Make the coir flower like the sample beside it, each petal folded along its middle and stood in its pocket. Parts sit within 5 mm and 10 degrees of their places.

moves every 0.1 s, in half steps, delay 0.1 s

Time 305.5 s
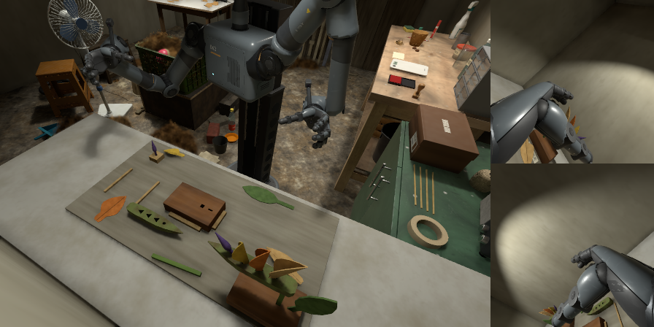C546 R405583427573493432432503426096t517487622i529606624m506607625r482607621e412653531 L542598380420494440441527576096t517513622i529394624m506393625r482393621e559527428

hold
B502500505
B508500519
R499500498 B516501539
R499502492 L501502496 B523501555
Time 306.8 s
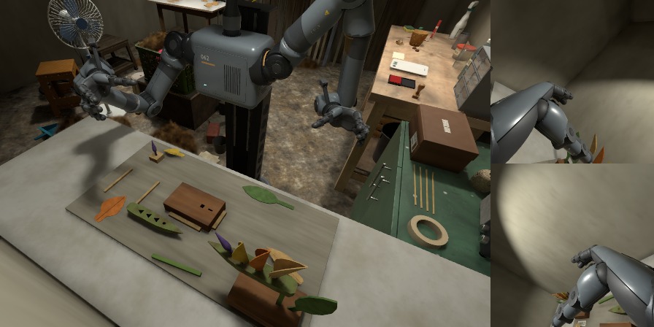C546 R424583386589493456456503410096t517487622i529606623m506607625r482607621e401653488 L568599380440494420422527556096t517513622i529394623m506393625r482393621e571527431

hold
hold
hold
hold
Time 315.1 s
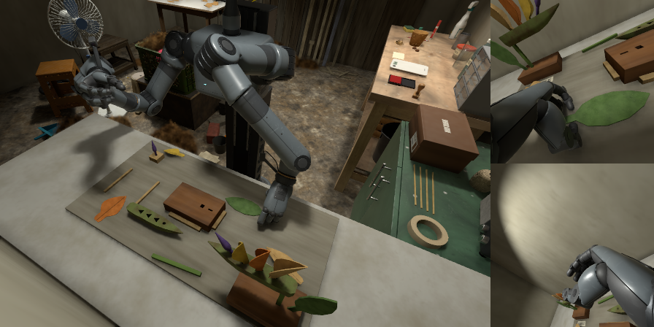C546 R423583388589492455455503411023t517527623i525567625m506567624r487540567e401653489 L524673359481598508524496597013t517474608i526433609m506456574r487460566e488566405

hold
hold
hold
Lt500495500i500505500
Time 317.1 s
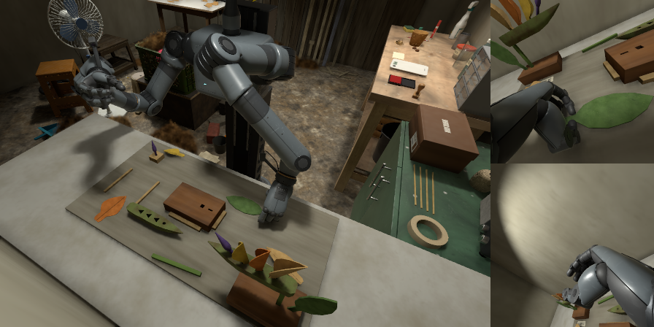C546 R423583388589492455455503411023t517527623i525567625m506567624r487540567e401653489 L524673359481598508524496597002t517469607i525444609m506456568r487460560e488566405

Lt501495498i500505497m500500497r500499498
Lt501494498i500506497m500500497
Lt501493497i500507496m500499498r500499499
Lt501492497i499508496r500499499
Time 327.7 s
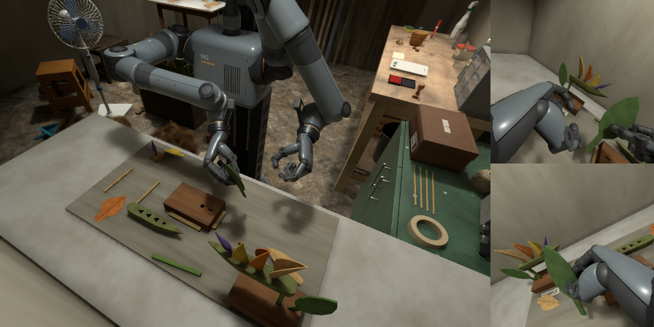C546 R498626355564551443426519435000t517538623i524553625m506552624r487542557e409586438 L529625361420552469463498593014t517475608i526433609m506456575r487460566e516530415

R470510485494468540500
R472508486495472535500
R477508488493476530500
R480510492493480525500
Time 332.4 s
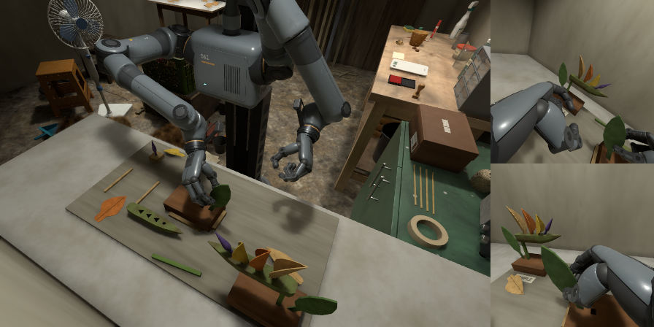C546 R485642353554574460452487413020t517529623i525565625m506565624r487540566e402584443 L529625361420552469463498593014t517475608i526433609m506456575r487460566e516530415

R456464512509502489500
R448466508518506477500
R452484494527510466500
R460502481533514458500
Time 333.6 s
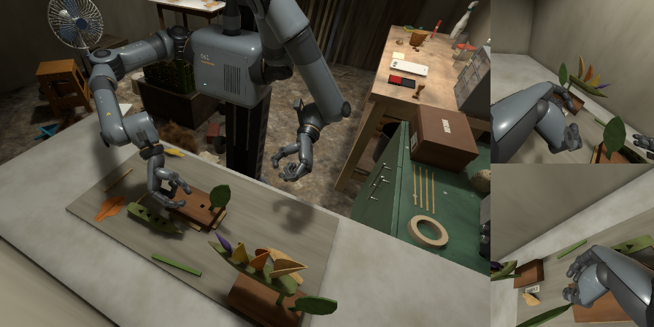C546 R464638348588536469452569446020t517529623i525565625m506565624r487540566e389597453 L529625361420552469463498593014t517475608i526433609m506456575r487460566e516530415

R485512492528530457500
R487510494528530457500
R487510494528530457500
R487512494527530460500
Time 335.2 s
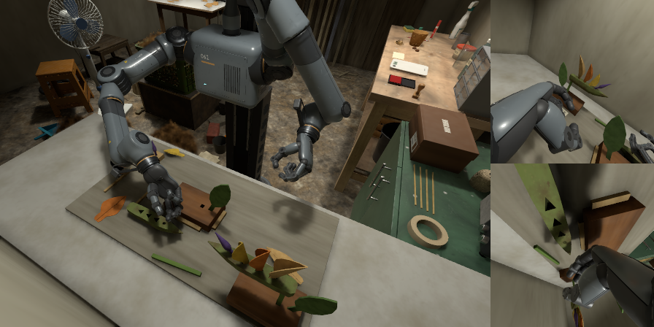C546 R454644339528498404559579516020t517529623i525565625m506565624r487540566e388611457 L529625361420552469463498593014t517475608i526433609m506456575r487460566e516530415

R496504489522540464500
R496502487519542462500
R498502486519542462500
R498502486519542462500
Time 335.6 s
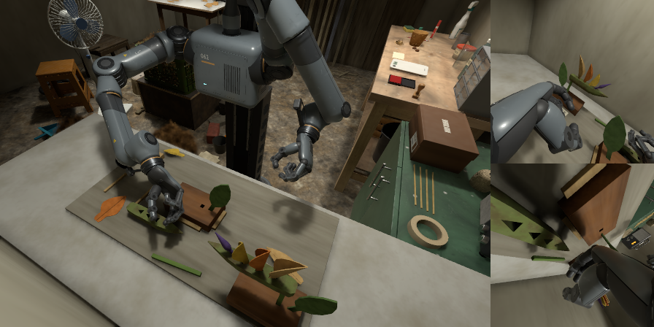C546 R451645336498509400582557504020t517529623i525565625m506565624r487540566e389601453 L529625361420552469463498593014t517475608i526433609m506456575r487460566e516530415

R497502484520542464500
R494502483518544465500
R493502483517544463500
R493502483516544463500
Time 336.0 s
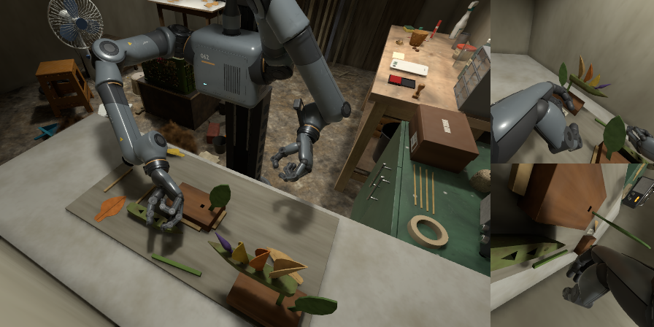C546 R450646333472527408593532481020t517529623i525565625m506565624r487540566e397584446 L529625361421552469463498593014t517475608i526433609m506456575r487460566e516530415

R494502483516544465500
R497504484514544466500
R497504484514546464500
R496504482514546464500
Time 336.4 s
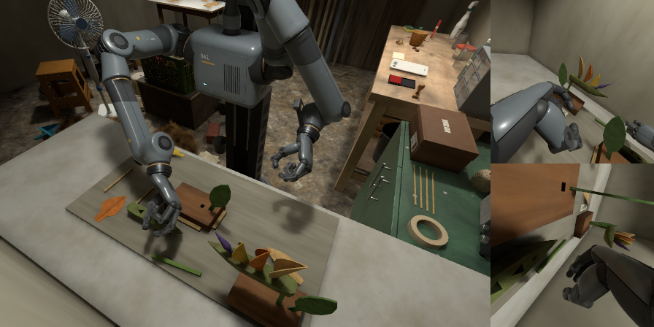C546 R448647329454547425588511453020t517529623i525565625m506565624r487540566e406577441 L529625362421552469463498593014t517475608i526433609m506456575r487460566e516530415

R496504482512546465500
R497506484512546465500
R497506484511546463500
R499506484509546463500
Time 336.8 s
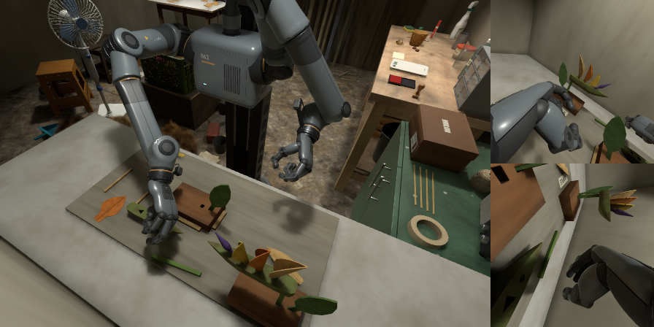C546 R446649326448567448567495426020t517529623i525565625m506565624r487540566e415575437 L529625361421552469463498593014t517475608i526433609m506456575r487460566e516530415

R499508484509546463500e537510486
R500510485509544463500
R500508485509544463500
R500512487509546463500
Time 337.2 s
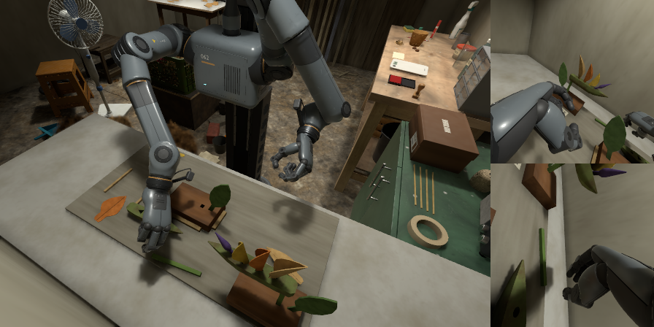C546 R446651323455584470535486407020t517529623i525565625m506565624r487540566e422577435 L529625361420552469463498593014t517475608i526433609m506456575r487460566e516530415

R500514487509544463500
R498514488509544463500
R499514490509542463500
R501514491508538466500
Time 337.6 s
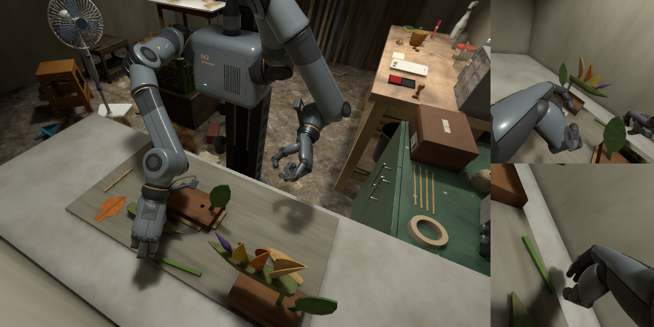C546 R447654321475596489498488401020t517529623i525565625m506565624r487540566e428585432 L529625361421552469463498593014t517475608i526433609m506456575r487460566e516530415

R501514491507532470500
R502514493507526477500
R501520497504516486500
R502526499502508493500
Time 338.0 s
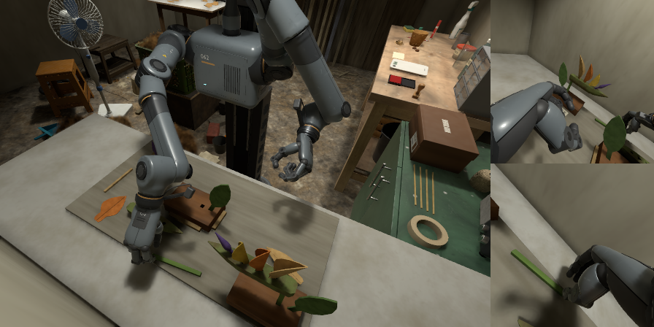C546 R448658320497600499471498404020t517529623i525565625m506565624r487540566e435594431 L529625361421552469463498593014t517475608i526433609m506456575r487460566e516530415

R500518500
R500506500
hold
hold
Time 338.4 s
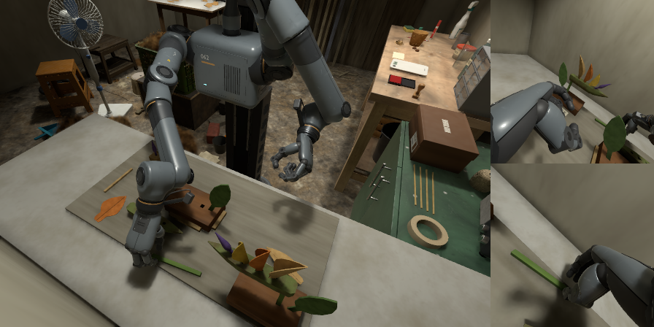C546 R448662320500600500468500405020t517529623i525565625m506565624r487540566e439598431 L529625361420552469463498593014t517475608i526433609m506456575r487460566e516530415

hold
R500504500
R500508500
R500510500500502500500
R500508500
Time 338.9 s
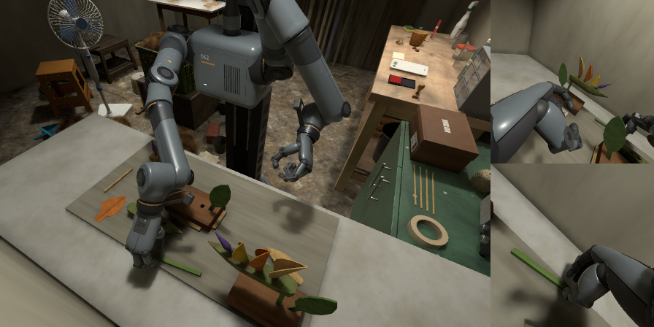C546 R448663320500600500468500405020t517529623i525565625m506565624r487540566e439598431 L529625361420552469463498593014t517475608i526433609m506456575r487460566e516530415

R501508502
R501510502
R498510501
R500510500
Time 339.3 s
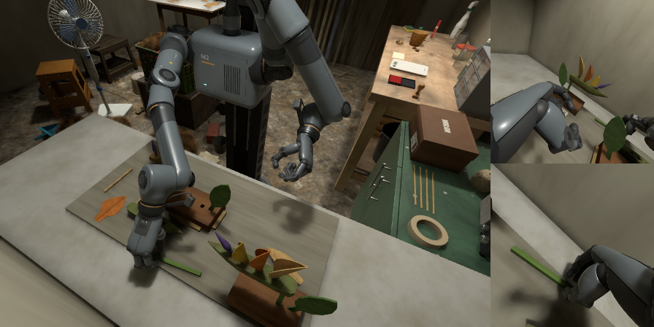C546 R448665320500600500467500406020t517529623i525565625m506565624r487540566e440600431 L529625362420552469463498593014t517475608i526433609m506456575r487460566e516530415

R502510499
R500510500
R500508500
R498510501
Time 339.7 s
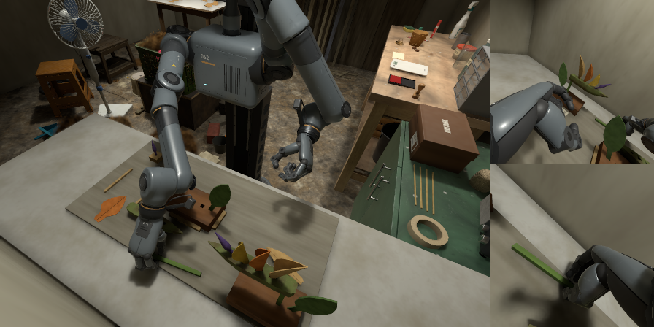C546 R448667320500600500467500406020t517529623i525565625m506565624r487540566e443603432 L529625361420552469463498593014t517475608i526433609m506456575r487460566e516530415

R499512503e501504502
R500500500e499500503
Rt500499501e496498501
Re496496501
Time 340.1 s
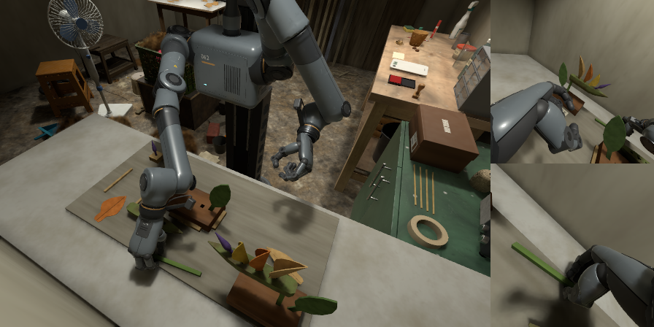C546 R448668320500600500467500406019t517529623i525565625m506565624r487540566e444604432 L529625362420552469463499593014t517475608i526433609m506456575r487460566e516530415

Re494498502
Re496500501 Le502496493
Re498500501 Le502496493
Re501500502 Le502496493
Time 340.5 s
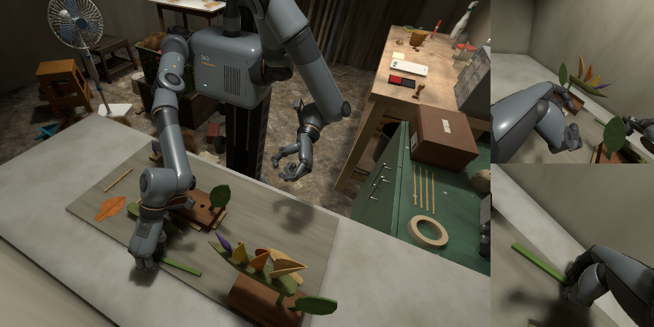C546 R448667320500600500467500406019t517529624i525565625m506565624r487540566e443604432 L529625362420552469463498593014t517475608i526433609m506456575r487460566e516531416

Re501500502 Le502496493
R500500500t500502500i500497500m500499500
Rt500506500i499494500m500495500
Ri499494500
Rt500506499i500499499m500495500
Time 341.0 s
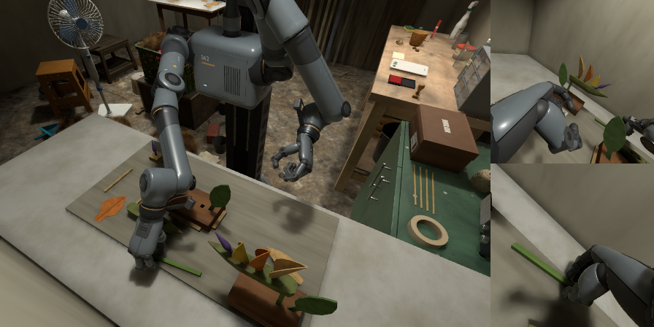C546 R448667320500600500467500406016t517530624i525563625m506564624r487540566e444603432 L529625362420552469463498593014t517475608i526433609m506456575r487460566e516531416

R501502502t500506500m500495500
Rt500503500m500498500
Rt500505498i499493499m500498499
Rt501511495i499491498m500495497r500500497
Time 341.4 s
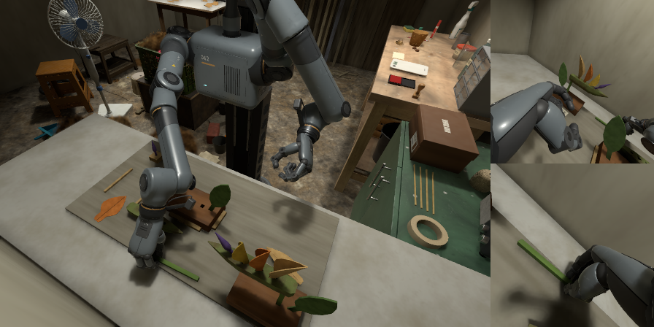C546 R448667320500600500467500406008t517536624i525562624m506559625r487540566e442603432 L529625362420552469463498593014t517475608i526433609m506456575r487460566e516531416

Rt502517493i499489497m500492496
R500498500r500500497
R500492500r500500497
R500484500r500500497
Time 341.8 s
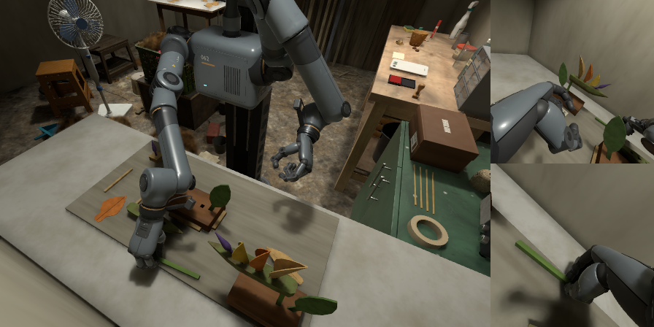C546 R448667320500600500467500406006t517537623i525559624m506559624r487540563e442603432 L529625361420552469463498593014t517475608i526433609m506456575r487460566e516531416

R500476500r500500497e475484500
R498476501e475486502
R500482500r500501497
R500490500
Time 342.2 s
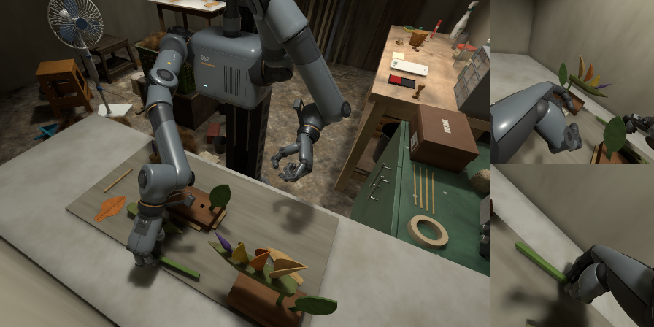C546 R448663320500600500467500406006t517537623i525559625m506559624r487540560e438600431 L529625361420552469463498593014t517475608i526433609m506456575r487460566e516531416

hold
R500498500r500501499
hold
hold
R499494498496492501500
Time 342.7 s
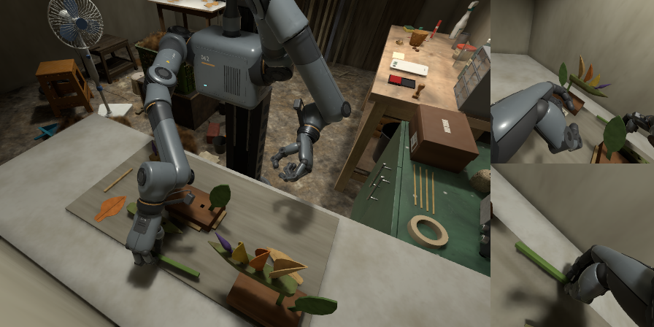C546 R448662320500600500467500406006t517537623i525559625m506559624r487542557e438599431 L529625361420552469463498593014t517475608i526433609m506456575r487460566e516531416

R503488495490480503500
R503484497487468504500
R506480498483456506500
R508474499478450505500
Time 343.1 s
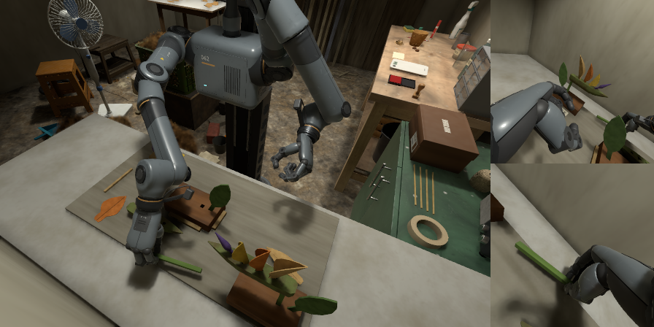C546 R448660319497600494481494402006t517537623i525559625m506559624r487542557e430595432 L529625361420552470463498593014t517475608i526433609m506456575r487460566e516531416

R511472503476446504500e434476517
R512472505474446504500e443482518
R513470506474446504500e450486520
R512468511472446503500e454488519
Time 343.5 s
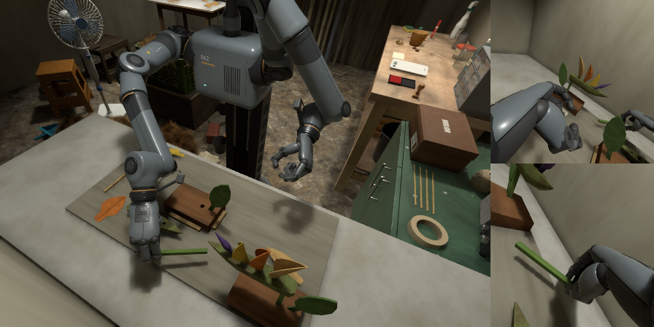C546 R451654318499597476520477405006t517537623i525559625m506559624r487542557e416590435 L529625361420552470463498593014t517475608i526433609m506456575r487460566e516531416

R511464513470448504500
R511466520470450504500
R511466522468450504500
R512466525463452503500
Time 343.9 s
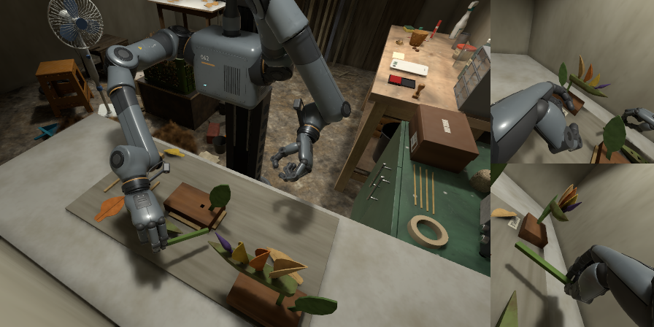C546 R454646321508590456555459427006t517537623i525559625m506559624r487542557e407587439 L529625361420552470463498593014t517475608i526433609m506456575r487460566e516531416

R514468529463454503500
R512472532461456502500
R515474533459456503500
R517478534457458503500
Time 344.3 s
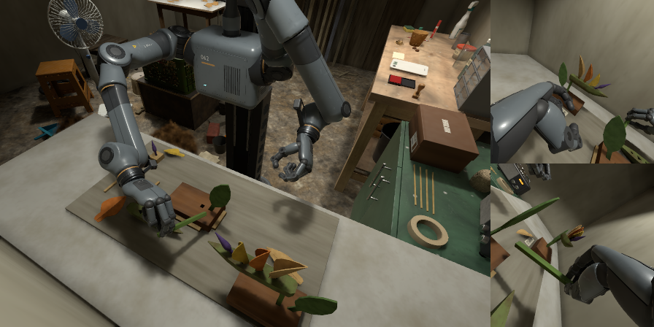C546 R457639326524575438577446464006t517537623i525559625m506559624r487542557e401588443 L529625362420552470463498593014t517475608i526433609m506456575r487460566e516531416

R517482534456458501500
R517486534456458501500
R517486534455460504500
R518486536455462504500
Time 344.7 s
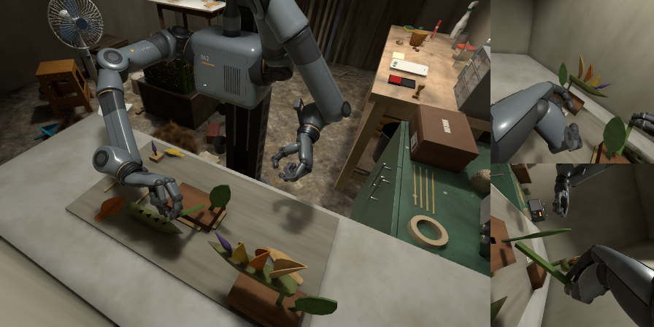C546 R462634334544554428582444508006t517537623i525559625m506559624r487542557e398593445 L529625362420552470463498593014t517475608i526433609m506456575r487460566e516531416

R519486538454462502500
R517486539454462502500e516510491
R514486537453462505500e520506489
R515484539452464507500t501515495i499490497r500501499
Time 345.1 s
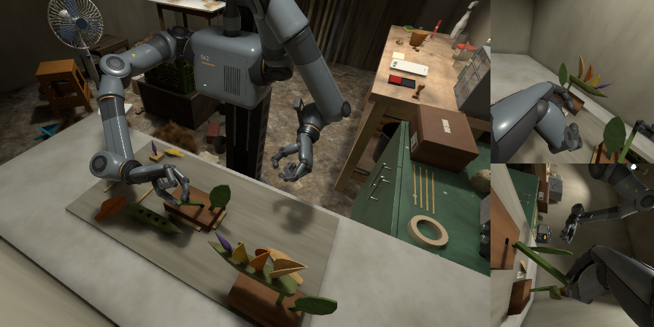C546 R466630343564530429576457549005t517537623i525559625m506559624r487542557e399597444 L529625362420552469463498593014t517475608i526433609m506456575r487460566e516531416

R515484541452464507500
R515482541456466508500
R514484537459470509500
R513488534465476507500
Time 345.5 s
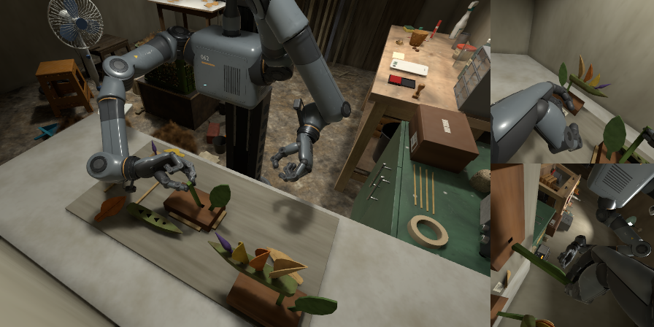C546 R470626352580511441560483578006t516536623i525558625m506559624r486543556e402597442 L529625361420552469463498593014t517475608i526433609m506456575r487460566e516531416

R512492530471480507500
R507504521480486504500
R504516511490492501500
R503516503
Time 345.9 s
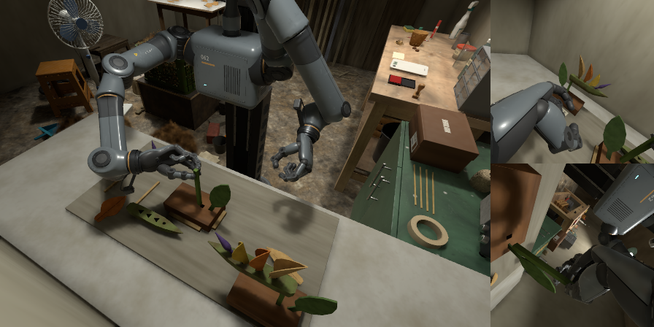C546 R472625359588503452547505588006t516536623i525558625m506559624r486543556e402596442 L529625362420552469463498593014t517475608i526433609m506456575r487460566e516531416

hold
R500502500501500502500t503516495
hold
hold
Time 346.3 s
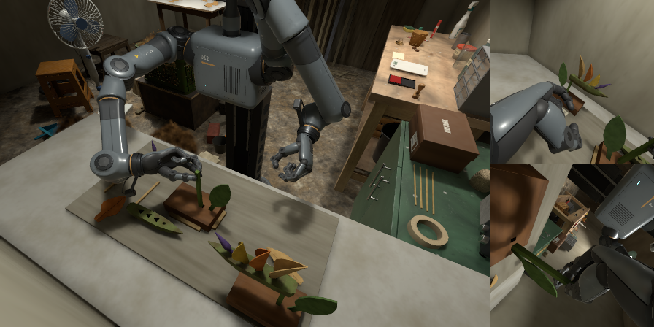C546 R473627359589503454546506588006t516536623i525558625m506559624r486543556e403597442 L529625361420552469463498593014t517475608i526433609m506456575r487460566e516531416

R501502502502500499500
R501506502505500496500
R501510504505500496500
R503510503505500496500
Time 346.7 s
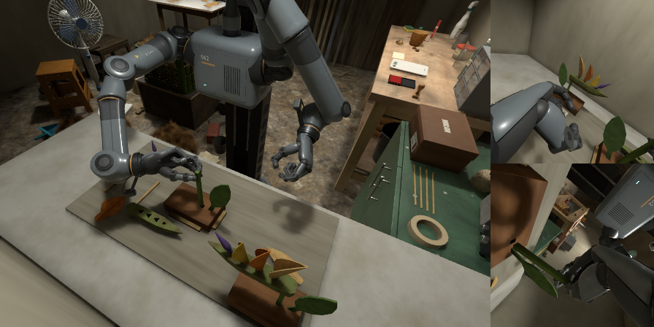C546 R473627360589503454546504589006t517536623i525559625m506559624r486543556e403598442 L529625361420552469463498593014t517475608i526433609m506456575r487460566e516531416

R501510502
R500510500
R500510500
R500512500
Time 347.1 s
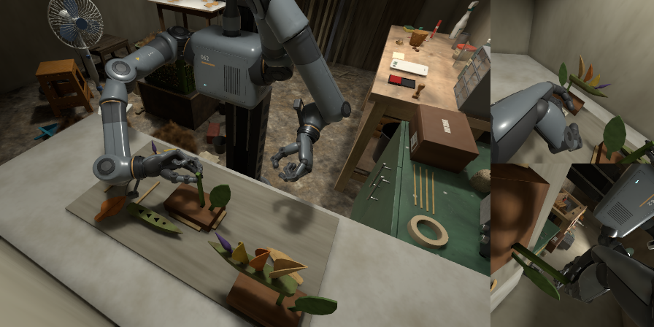C546 R473629360589503454546501589006t516536623i525559625m506559624r486543556e403599442 L529625362420552469463498593014t517475608i526433609m506456575r487460566e516531416

R500498500
hold
hold
hold
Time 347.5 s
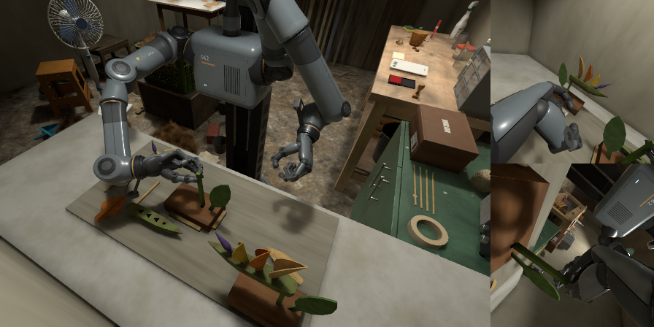C546 R473629360589503454546501589006t516536623i525559625m506559624r486543556e403599442 L529625362420552469463498593014t517475608i526433609m506456575r487460566e516531416

hold
hold
R498500501
R497502499498500501500t504516494i499490496
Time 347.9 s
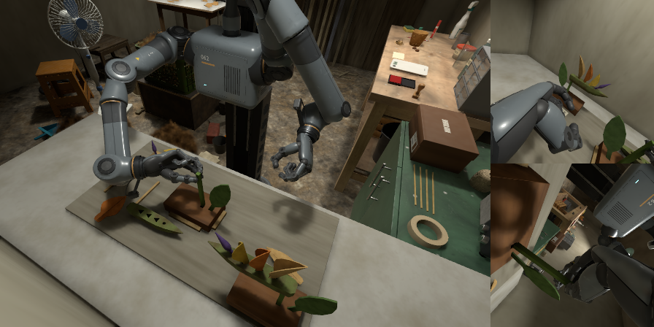C546 R473629360589503454546501589006t516536623i525559625m506559624r486543556e403599442 L529625362420552469463498593014t517475608i526433609m506456575r487460566e516531416

hold
R498506501498500501500
R498512501
R500516500
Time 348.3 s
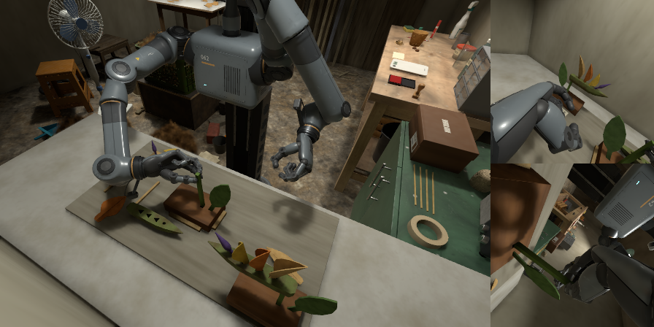C546 R473630360589502454546503589006t516536623i525558624m506558624r486543556e403600442 L529625362420552469463498593014t517475608i526433609m506456575r487460566e516531416

R500500500
hold
hold
hold
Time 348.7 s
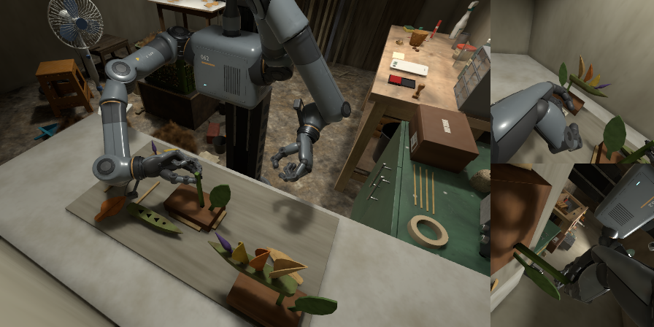C546 R472630360589502454546503589006t517536623i525558624m506558624r486543556e403600442 L529625361420552470463498593014t517475608i526433609m506456575r487460566e516531416

hold
hold
hold
R502502499498498501500
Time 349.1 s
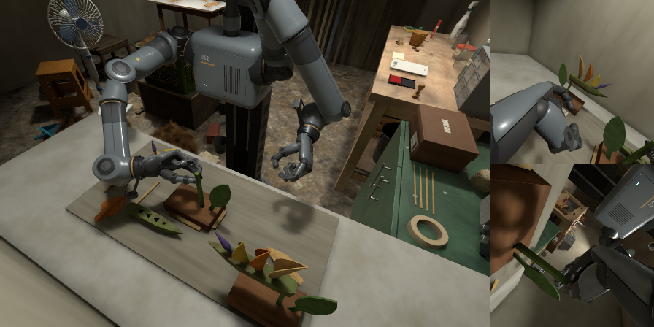C546 R472630360589502454546503589006t517536623i525558624m506558624r486543556e403600442 L529625362420552469463498593014t517475608i526433609m506456575r487460566e516531416

R504504501496498501500
R503506501496498501500
R501508502
R500510500
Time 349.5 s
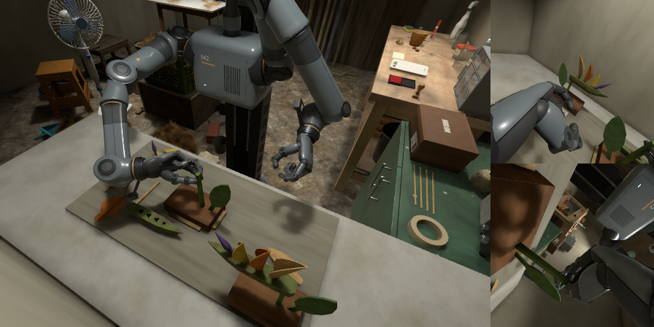C546 R473631360589502455545505589006t517536623i525558624m506558624r486543556e404600441 L529625361420552469463498593014t517475608i526433609m506456575r487460566e516531416

R500512500
R500512500m500495497
R500510500
R500510500
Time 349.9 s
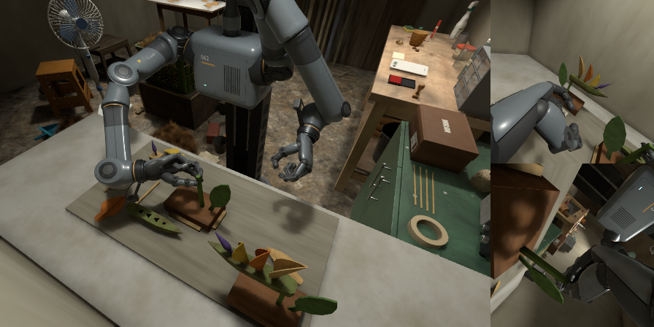C546 R473633360589502455545505589006t517536623i525558624m506558624r486543556e405602441 L529625361420552469463498593014t517475608i526433609m506456575r487460566e516531416

R500510500
R500512500
R500512500
R500510500
